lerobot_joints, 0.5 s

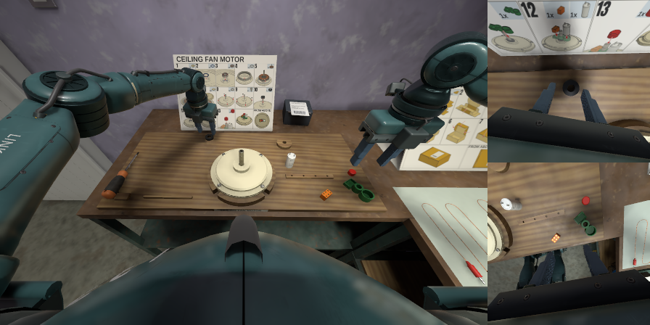R joints 89 70 -74 121 98 -103 52, 371 -300 178, 0 0 -100, -1 -100 0, 55. L joints 94 13 -115 45 108 -69 14, 651 151 56, 13 -3 -99, -26 -96 -1, 49. Torso joints 387. Base. Head 0 48. Camera 108 0 463, 67 0 -74, 0 -100 0
{"right_j1.pos": 89.2, "right_j2.pos": 70.3, "right_j3.pos": -74.1, "right_j4.pos": 120.7, "right_j5.pos": 97.5, "right_j6.pos": -103.1, "right_j7.pos": 51.6, "right_grip.pos": 50, "left_j1.pos": 94.3, "left_j2.pos": 12.8, "left_j3.pos": -115.2, "left_j4.pos": 44.6, "left_j5.pos": 108.4, "left_j6.pos": -68.8, "left_j7.pos": 13.8, "left_grip.pos": 45, "t1.pos": 386.7, "forward.pos": 0.0, "left.pos": 0.0, "turn_left.pos": 0.0, "pan.pos": 0.0, "tilt.pos": 48.1}

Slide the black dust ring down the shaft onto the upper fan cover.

{"right_j1.pos": 89.2, "right_j2.pos": 70.4, "right_j3.pos": -74.1, "right_j4.pos": 120.7, "right_j5.pos": 97.5, "right_j6.pos": -103.1, "right_j7.pos": 51.6, "right_grip.pos": 50, "left_j1.pos": 92.8, "left_j2.pos": 12.5, "left_j3.pos": -115.2, "left_j4.pos": 44.8, "left_j5.pos": 107.5, "left_j6.pos": -67.4, "left_j7.pos": 14.3, "left_grip.pos": 45, "t1.pos": 386.7, "forward.pos": 0.0, "left.pos": 0.0, "turn_left.pos": 0.0, "pan.pos": -0.1, "tilt.pos": 48.0}
